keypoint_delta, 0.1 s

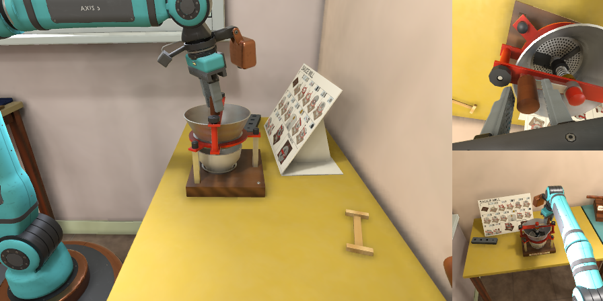R -33 214 710, 18 98 9, -46 0 89, 36. Base. Camera 455, -1 43 90, 100 2 0

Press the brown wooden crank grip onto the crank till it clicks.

R496466502499501499501501500 B500500500
